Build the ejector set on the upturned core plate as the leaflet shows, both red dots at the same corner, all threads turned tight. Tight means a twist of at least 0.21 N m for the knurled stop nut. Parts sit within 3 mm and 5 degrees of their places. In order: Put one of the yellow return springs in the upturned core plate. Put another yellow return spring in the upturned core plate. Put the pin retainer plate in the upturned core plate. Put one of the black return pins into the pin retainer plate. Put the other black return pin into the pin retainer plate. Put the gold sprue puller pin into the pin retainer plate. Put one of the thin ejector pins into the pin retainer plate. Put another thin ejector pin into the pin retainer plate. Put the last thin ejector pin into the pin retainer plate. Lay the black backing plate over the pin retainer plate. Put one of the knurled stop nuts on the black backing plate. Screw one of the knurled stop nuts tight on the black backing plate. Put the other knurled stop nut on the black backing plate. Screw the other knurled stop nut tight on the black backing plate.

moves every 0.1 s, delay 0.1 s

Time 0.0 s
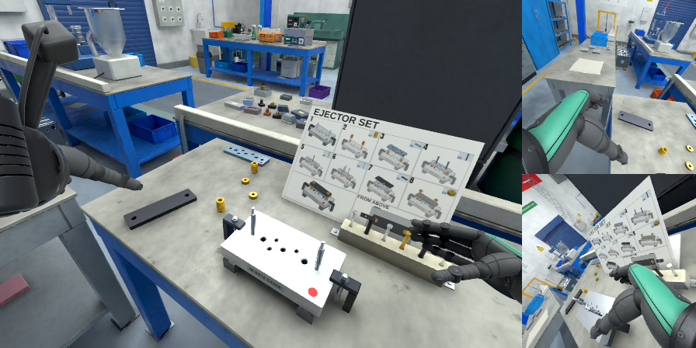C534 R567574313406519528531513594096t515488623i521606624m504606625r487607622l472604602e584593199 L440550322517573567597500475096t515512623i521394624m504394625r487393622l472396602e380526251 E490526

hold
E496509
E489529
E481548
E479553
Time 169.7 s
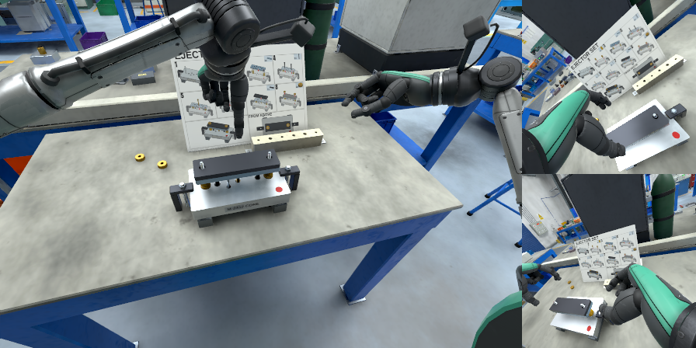C544 R549559364417555486484500599016t515525624i515568625m506544574r490540566l478539560e599578274 L486564356501600499524499403082t515501625i524405626m507404626r490460566l478461560e423536285 E485539

R500480501e499479498 L500480501e506488495
R499481501e498479498 L500481500e506488496
R499480500e498479498 L500481499e506487496
R500480499e499479498 L500481500e506487496
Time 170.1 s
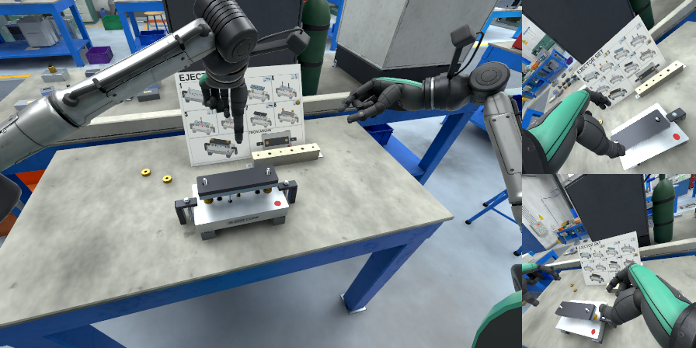C542 R548560368417555486484500599016t515525624i515568625m506544574r490540566l478539560e597579277 L486565360501600500524499403082t515501625i524405626m507404626r490460566l478461560e425540286 E485539

R500481500e499480498 L500481500e507488496
R500481500e498480499 L500481500e507488496
R500480501e498479499 L500480501e507488496
R500482500e498479498 L500482500e508489496
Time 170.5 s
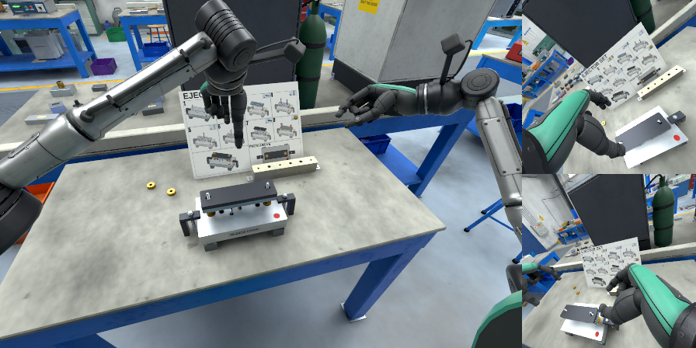C541 R547561371417555486484500599016t515525624i515568625m506544574r490540566l478539560e596579280 L485566362501600499524499403082t515501625i524405626m507404626r490460566l478461560e427545287 E485539

R499484500e498479497 L500483500e508490496
R499487500e498481497 L500487500499500500500e508492496
R500493500e498489498 L500493500e508500497
L500499500e506506498
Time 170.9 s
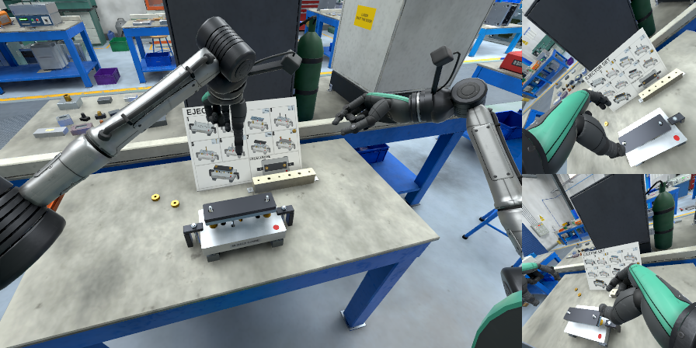C540 R547565373417555486484500599016t515525624i515568625m506544574r490540566l478539560e594580281 L484569365501600499524498403082t515501625i524405626m507404626r490460566l478461560e430551288 E485539

hold
hold
hold
hold
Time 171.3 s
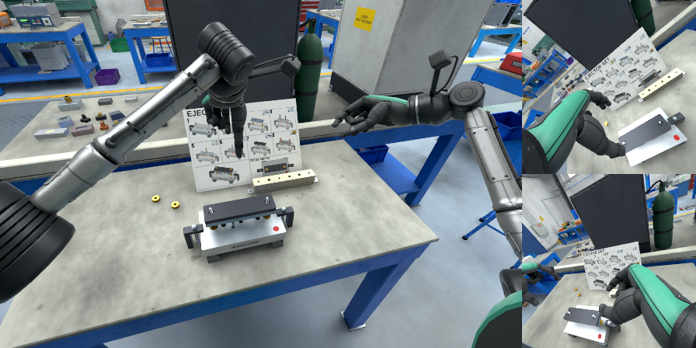C540 R547565373417555486484500599016t515525624i515568625m506544574r490540566l478539560e594580281 L484570364501600498524498403082t515501625i524405626m507404626r490460566l478461560e431552287 E485539

B502500500
B507500500
B515500499
B523500499
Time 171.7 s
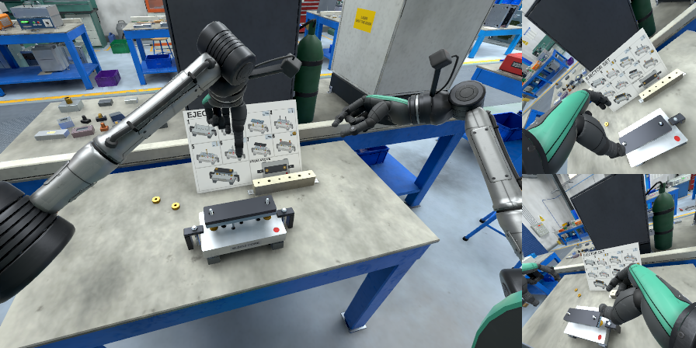C540 R547564373417555487484499599016t515525624i515568625m506544574r490540566l478539560e594580282 L484569365501600499524499403082t515501625i524405626m507404626r490460566l478461560e430552289 E485539

B530501499
B533501499
B534501499
B534501499
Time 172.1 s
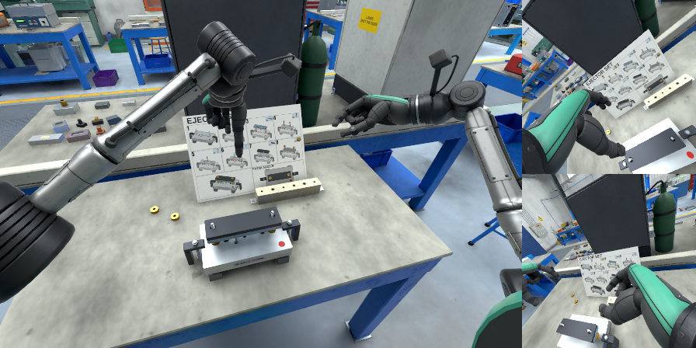C540 R547565373417555486484500599016t515525624i515568625m506544574r490540566l478539560e595580280 L484570364501600498524498403082t515501625i524405626m507404626r490460566l478461560e431552286 E485539

B531501499
B525500500
B519500500
B511501500
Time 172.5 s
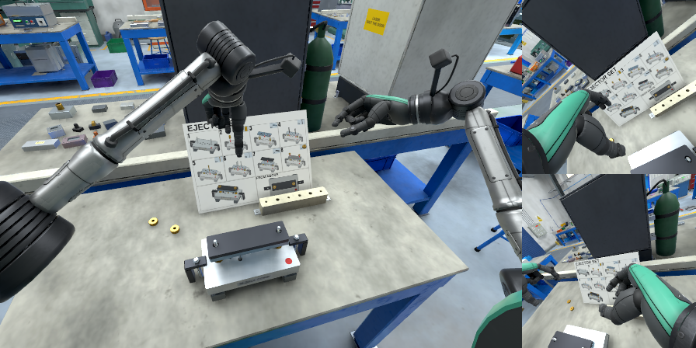C540 R547565373417555486484500599016t515525624i515568625m506544574r490540566l478539560e595580280 L484570364501600498524498403082t515501625i524405626m507404626r490460566l478461560e431552286 E485539

hold
hold
hold
hold
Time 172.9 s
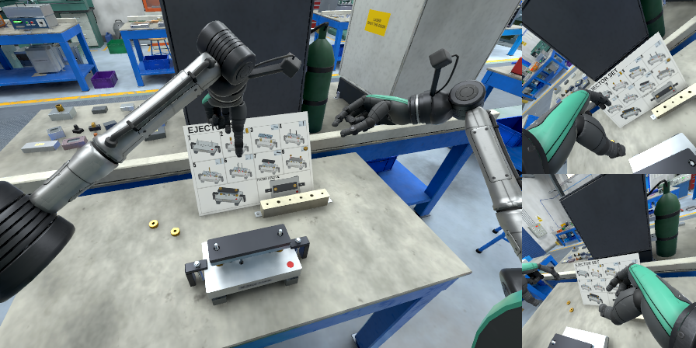C540 R547565373417555487484500599016t515525624i515568625m506544574r490540566l478539560e594580282 L484569365501600499524499403082t515501625i524405626m507404626r490460566l478461560e431552288 E485539

hold
hold
hold
hold
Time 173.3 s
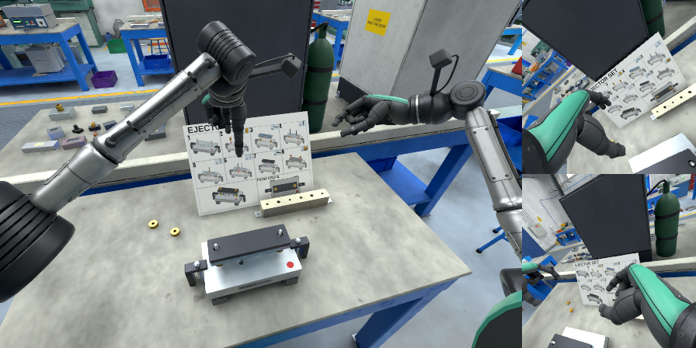C540 R547565373417555486484500599016t515525624i515568625m506544574r490540566l478539560e594580280 L484570364501600498524498403082t515501625i524405626m507404626r490460566l478461560e431552287 E485539

hold
hold
L486520501500508500500t500497500i500503500m500505500
L471541501500517500500t500491500i500509500m500510500
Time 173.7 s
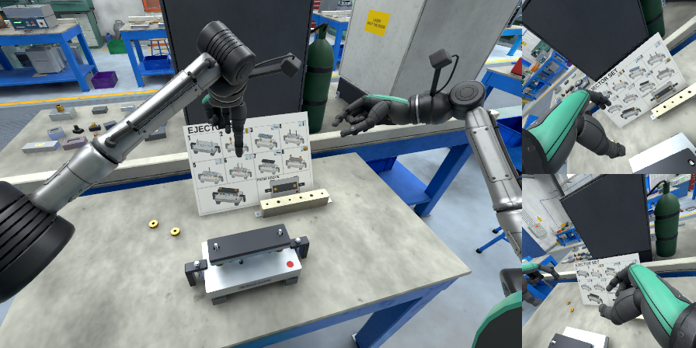C540 R547565373417555486484500599016t515525624i515568625m506544574r490540566l478539560e594580281 L482572365501600499520499402080t515501625i524406626m507406626r490460566l478461560e428554286 E485539

L464550500500520500500t500490500i500510500m500512500
L464548500500520499500t500490500i500510500m500512500
L465547500500520499500t500490500i500510500m500506500
L467547500501519500500t499492500i500504500m500505500
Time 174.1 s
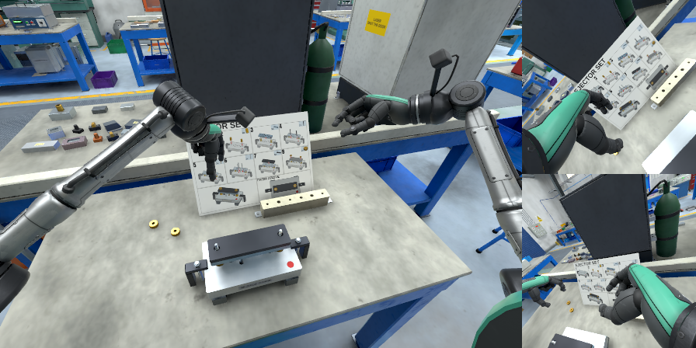C540 R547565373417555486484500599016t515525624i515568625m506544574r490540566l478539560e595580281 L467594365500600498490498401053t515488625i524419626m507420626r490460566l478461560e414565276 E485539

L467548501501519500500t500498500i500504500m500504500e477513479
L466548501500520499500t500498500
L465548501500520499500t500496499i500505499m500503499l500500499
L465547501501519500500t500499500i500501500m500501500
